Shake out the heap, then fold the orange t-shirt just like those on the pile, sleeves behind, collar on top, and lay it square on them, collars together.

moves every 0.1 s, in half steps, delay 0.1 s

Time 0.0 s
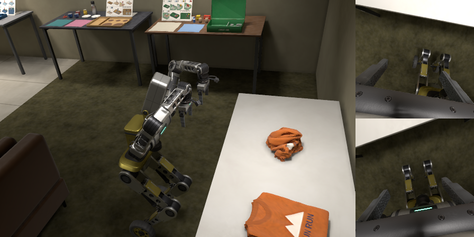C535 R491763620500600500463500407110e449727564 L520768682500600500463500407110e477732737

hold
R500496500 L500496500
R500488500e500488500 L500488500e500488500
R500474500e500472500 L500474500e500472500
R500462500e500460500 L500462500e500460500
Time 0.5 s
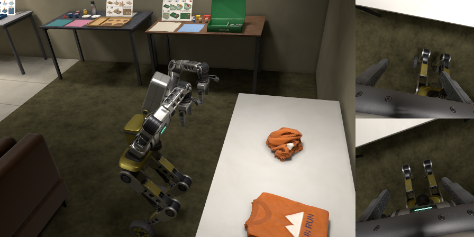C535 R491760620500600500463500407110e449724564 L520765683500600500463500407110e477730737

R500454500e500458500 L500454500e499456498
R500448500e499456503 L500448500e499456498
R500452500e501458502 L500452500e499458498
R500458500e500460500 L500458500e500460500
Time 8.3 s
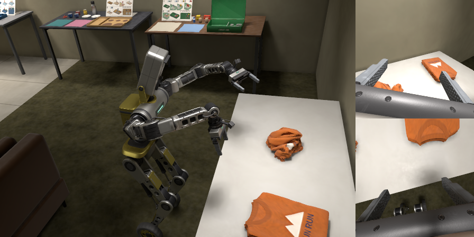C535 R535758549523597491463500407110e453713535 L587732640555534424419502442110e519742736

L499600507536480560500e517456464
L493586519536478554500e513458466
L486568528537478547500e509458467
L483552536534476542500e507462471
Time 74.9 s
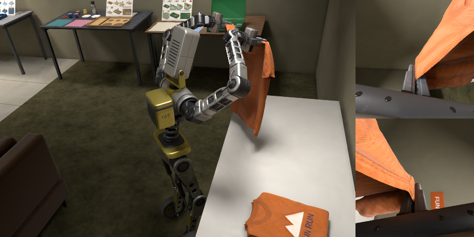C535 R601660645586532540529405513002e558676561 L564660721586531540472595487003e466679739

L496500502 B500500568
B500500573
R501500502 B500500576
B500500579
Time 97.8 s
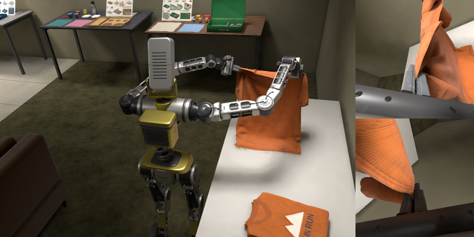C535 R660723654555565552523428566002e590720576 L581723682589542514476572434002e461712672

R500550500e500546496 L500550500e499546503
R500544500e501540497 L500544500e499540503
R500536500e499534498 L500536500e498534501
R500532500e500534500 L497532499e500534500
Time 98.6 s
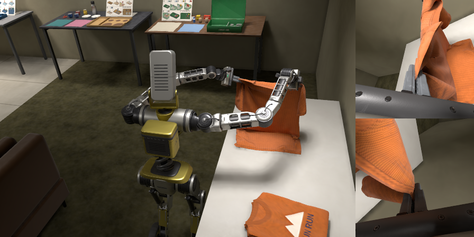C535 R661741654555565552523428566002e590737575 L581741682590542514476572434002e461729672

R500536500e500538500 L500536500e500536500
R500534500e500534500 L500534500e500534500
R500530500e500532500 L500530500e501532497
R500536500e500536500 L500536500e500538500
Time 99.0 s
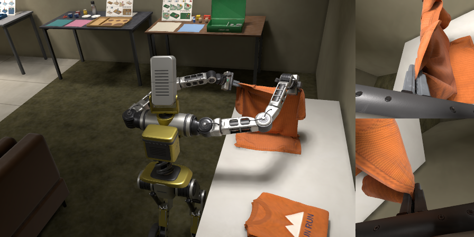C535 R661748654555565552523428566002e590745575 L581749682590542514476572434002e461737672

R500536500e500536500 L498536501e498536501
R500536500e500536500 L499536498e498536501
R500532500e500536500 L499532498e500536500
R500526500e499530503 L500526500e501532497
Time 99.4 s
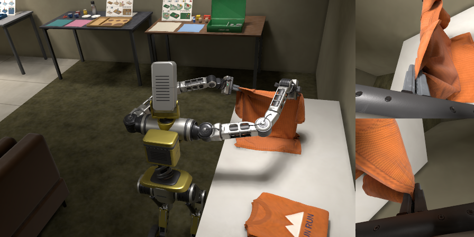C535 R661756654555565552523428566002e590753575 L581756682590542514476572434002e461745672

R500514500e500520504 L500514500e500520496
hold
hold
hold
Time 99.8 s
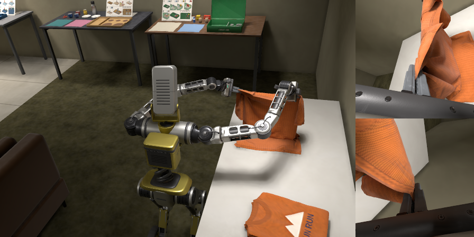C535 R660758654555565552523428566002e590755576 L581758682590542514476572434002e461747671

hold
hold
hold
B506500500
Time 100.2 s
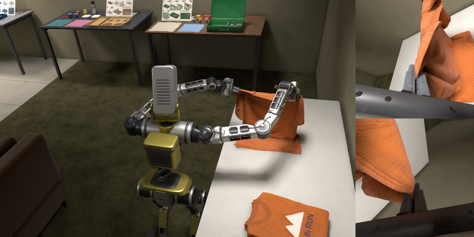C535 R661758654555565552523428566002e590755576 L581758682590542514476572434002e461747671

B518500500
B534500500
B547500500
B555500500
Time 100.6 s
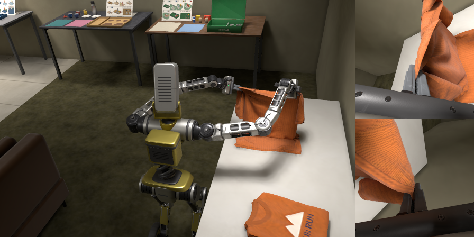C535 R664758666555565552523428566002e594755588 L585758694589542514476572435002e465747684

B558500499
B556500499
B549500500
R499500498 B537500500
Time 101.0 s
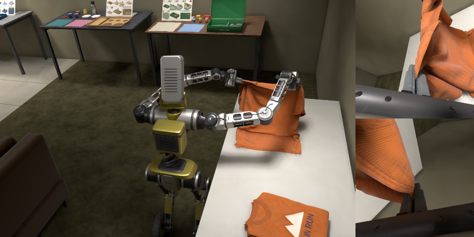C535 R672758689555565552523428566002e601755611 L593758717589543514476571434002e473747707

B523500500
L498498496
hold
hold
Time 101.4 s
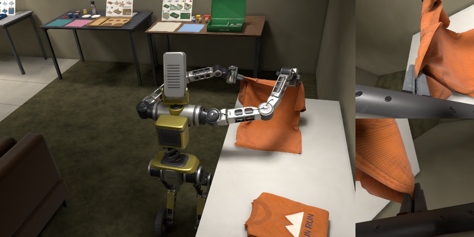C535 R674758694555565552523428566002e603755616 L595758723590542513476572434002e474747712

hold
hold
hold
hold
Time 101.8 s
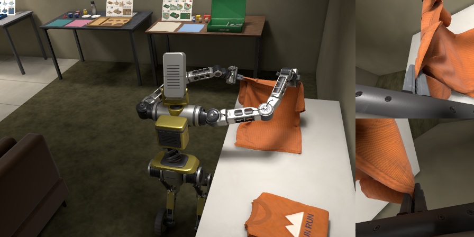C535 R674758694555565552523428566002e603755616 L595758723590542514476572434002e474747712

hold
hold
hold
hold
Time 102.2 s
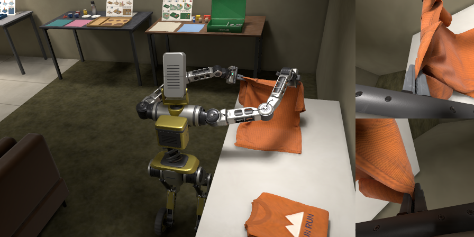C535 R674758694555565552523428566002e603755616 L595758723590542514476572434002e474747712

hold
hold
hold
hold
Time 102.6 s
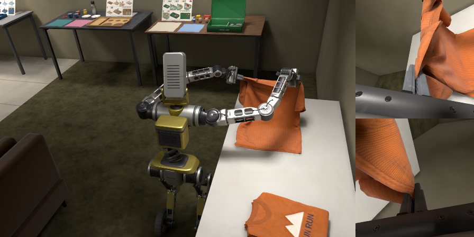C535 R674758694555565552523428566002e603755616 L595758723590542514476572434002e474747712

hold
hold
hold
hold
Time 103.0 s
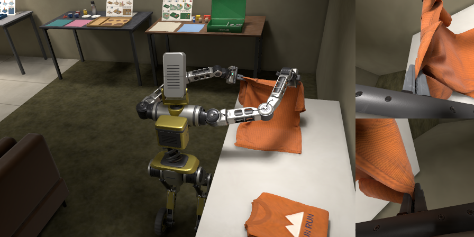C535 R674758694555565552523428566002e603755616 L595758723590542514476572434002e474747712

hold
hold
hold
hold
hold
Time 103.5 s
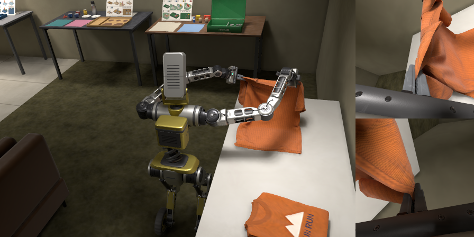C535 R674758694555565552523428566002e603755616 L595758723590542514476572434002e474747712

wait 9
R500504500 L500504500
R500516500e500518500 L500518500e500518500
R500534500e500534500 L500534500e500534500
R500548500e499544498 L500548500e498544501
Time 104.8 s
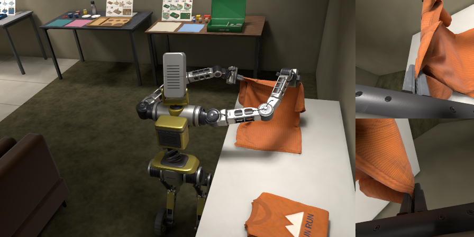C535 R674761694555565552523428566002e603759616 L595761723590542514476572434002e474751712

R500550500e501546497 L500550500e499546503
R500544500e499542498 L500544500e499542503
R500536500e500534500 L500536500e500536500
R500524500e500530504 L497524499e501530497
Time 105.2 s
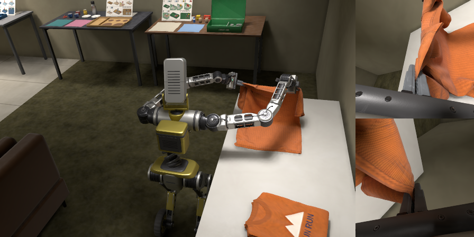C535 R674771694555565552523428566002e603768615 L595771723590542514476572434002e474760712

R500508500e501518506 Le501518497
L500500500
hold
hold
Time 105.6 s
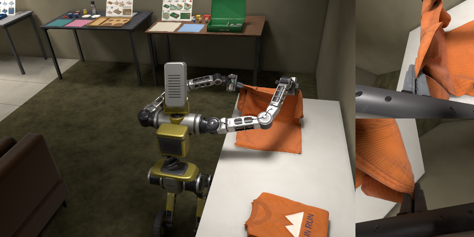C535 R674773694555565552523428566002e603770616 L595773723590542514476572434002e474763712

hold
R498526501489500505500 L497524499490500502500
R497550503479498507500 L495548498483498506500
R499560507475496509500 L493558499479496507500
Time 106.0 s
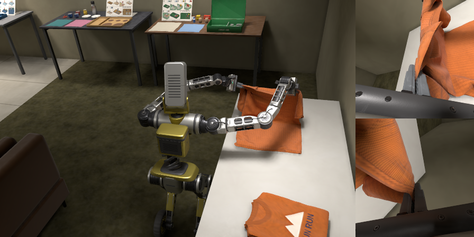C535 R673776694554569549525432569002e603770618 L594777722589544512475568431002e474765713

R500560504474498510500 L492558497479498507500
R497558503474498510500 L492558497478498505500
R498554505475498507500 L495554498478498505500
R499534503485498505500 L497532499
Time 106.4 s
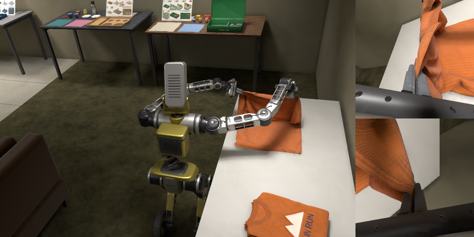C535 R673789696548581535527448581002e603768625 L593789722587549506474556421002e474772715

hold
hold
hold
hold
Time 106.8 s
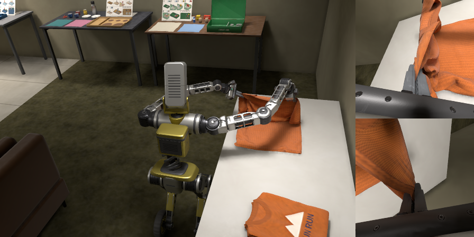C535 R673792696546583532527452584002e603768626 L593792722586551505474553419002e474773715

L500500500
L499502498
R501502497 L501502497e497490499
Le497494499
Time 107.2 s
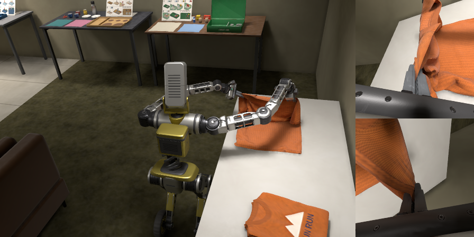C535 R673792696546583532527452584002e603768625 L593792722586551505474553419002e474772715

hold
L500500500498500501500
hold
hold
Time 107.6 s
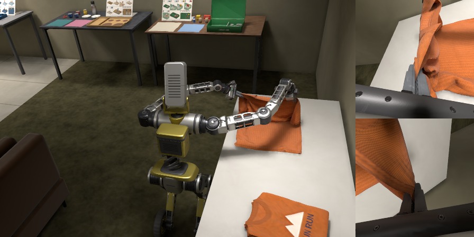C535 R673792695546583532527452583002e603769625 L593792722586551505474552419002e474772715

B508500500
B523500500
B539500500
B550500500
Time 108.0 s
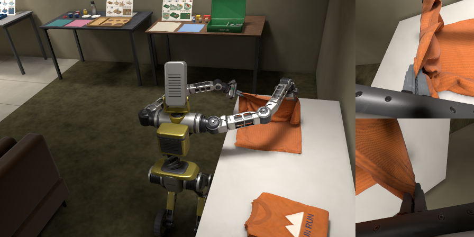C535 R675792701546582533527452583002e606769633 L595792727586551505474552419002e477772723

B555500500
B554500499
B547500499
B536500500
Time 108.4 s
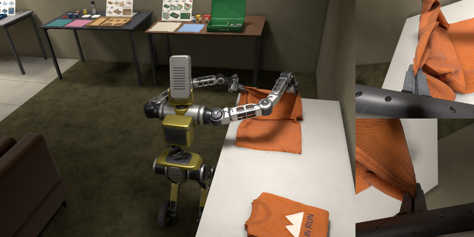C535 R682792723546583532527452584002e613769655 L602792749586551504473552419002e484772745

B520500500
hold
hold
hold
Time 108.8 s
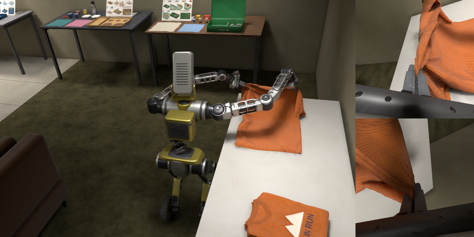C535 R685792730546583532528452584002e615769660 L605792756586551504473552419002e486772750

hold
hold
hold
hold
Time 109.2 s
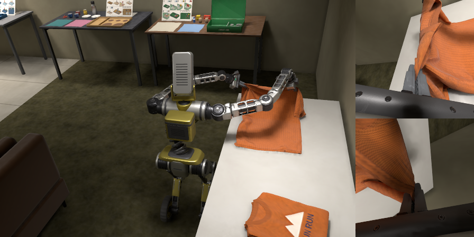C535 R685792730546583532527452583002e615769660 L604792756586551505473552419002e485772749

hold
hold
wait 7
R498526496492500501500 L498528496495500502500
R498554495485500505500 L495556494488500503500
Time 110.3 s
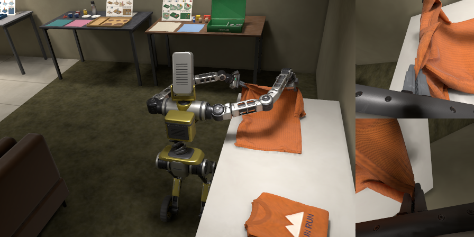C535 R685794729546583530528454584002e615769660 L604794756586552504473551418002e486773750

R498568495481500506500 L495568494486500504500
R498566495481500506500 L495564494488500503500
R497566493481500506500 L496564491489500505500
R497566493481500506500 L497566493487500506500
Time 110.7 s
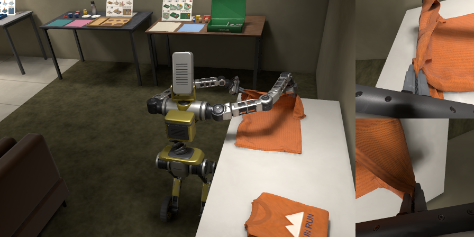C535 R684809728542589518530468590002e615771664 L603808754584554499472542414002e485781751

R497564493481498506500 L495566494487500506500e501532497
R497558493481500506500 L495562494486498504500e499526498
R498536496488500503500 L497538497e497520499
R499512498
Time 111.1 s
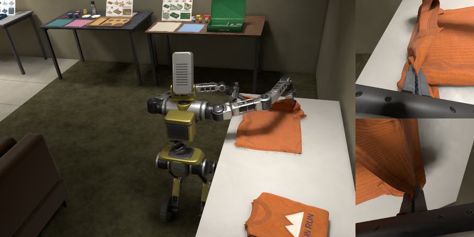C535 R683820727538592507530480593002e615773669 L603821753583556495472534410002e485788750

hold
hold
hold
R500500500 B504500500
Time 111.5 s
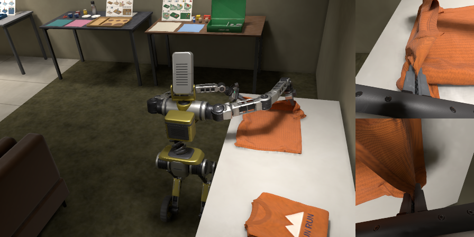C535 R683820727538592507530480593002e615773669 L602821753583556495472534410002e485788750

B515500500
B531500500
B545500500
B552500500
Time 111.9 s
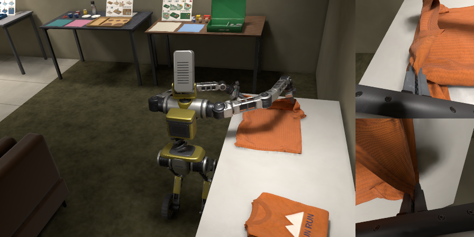C535 R687820738538592508530480593002e618773680 L606820764583556496472535411002e489788761

B551500500
B544500500
B531500500
B515500500
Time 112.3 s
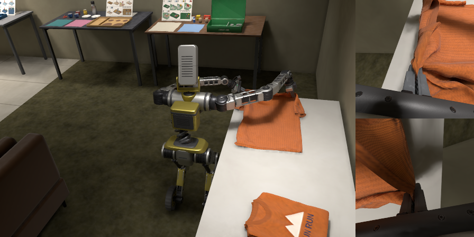C535 R693821757538592507530480593002e624773698 L612821783583556495472534410002e495788779

hold
hold
hold
hold
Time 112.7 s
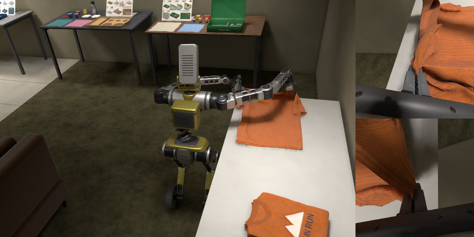C535 R693820757538592507530480593002e625773698 L612821783583556495472534410002e495788780

hold
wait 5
R498500496 L498500496
R497500493 L498500495 B503500500
R498500490 L496500491 B505500500
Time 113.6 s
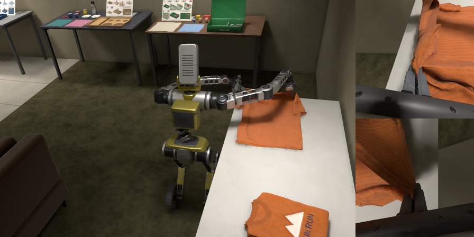C535 R693820756539592508530480593002e625773698 L612820783583556495472535411002e495788781

R497500488 L497500488 B507500500
R495500485 L495500485 B508500500
R494500481 L494500481 B510500500
R493500479 L493500479 B512500500
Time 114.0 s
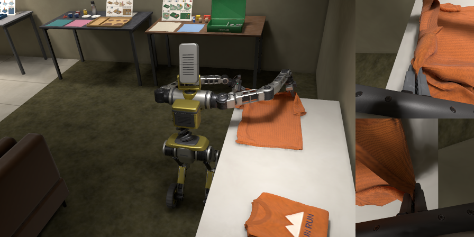C535 R693820757539592508530480593002e626774697 L612821783583556496472535411002e495787785

R491500475 L491500475 B513500500
R492500473 L490500474 B514500500
R491500471 L491500471 B514500500
R491500471 L491500471 B515500500
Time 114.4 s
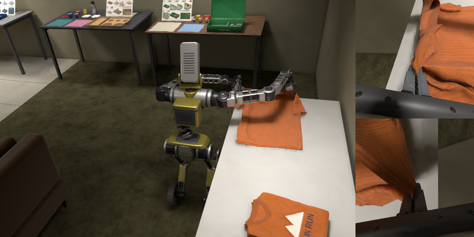C535 R693820757539592507530480593002e628775695 L612820783583556495472534410002e495785792

R491500471 L489500470 B516500500
R489500470 L489500470 B516500500
R489500470 L490502469e499486503 B516500500
R490500469e495510469 L490500469e498490501 B516500500
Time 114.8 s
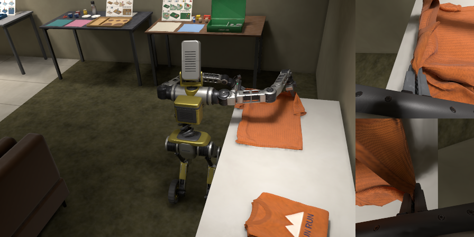C535 R693820757539592508530480593002e630778694 L612821783583556496472535410002e496783800

R491502471 L490500469 B516500500
R490500474 L489498472 B515500500
R492502473 L490502474 B514500500
R493500475 L493500475 B513500500
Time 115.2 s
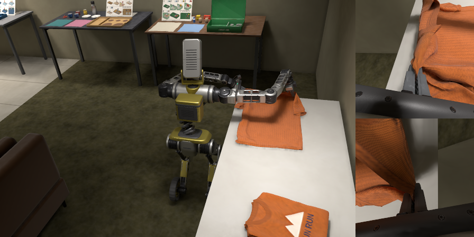C535 R693820757539592508530480593002e630779694 L612821783583556495472534410002e498783806

R492500477 L492500477 B512500500
R493500479 L493500479 B511500500
R494500483 L494500483 B510500500
R496500486 L496500486 B508500500
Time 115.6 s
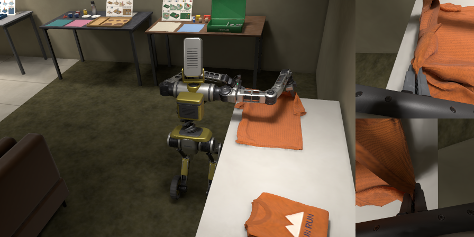C535 R693820757539592508530480593002e631781695 L612821783583556495472534411002e499784811

R497500488 L498500490 B506500500
R497500493 L497498493 B504500500
R498500496 L498500495
L499500498
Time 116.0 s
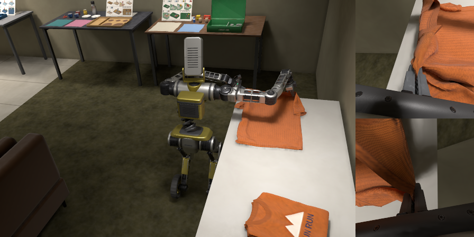C535 R693820757538592507530480593002e631782695 L612821783583556495472534410002e500784813

hold
hold
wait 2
R501506502488500503500 L501508502487500506500
R500512504477500508500 L502514504474500512500
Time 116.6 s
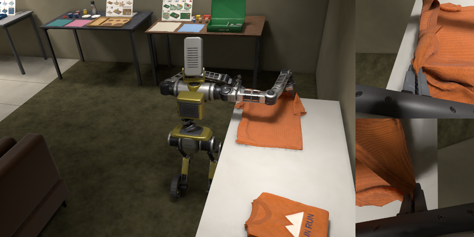C535 R693821757538592507530481593002e631781696 L612821783582557495471533410002e500784812

R501516506471500509500 L500516504470500511500
R502516504471500509500 L499514503470500511500
R501516502471500509500 L500514504470500511500
R499514503473500508500 L502514504468502512500
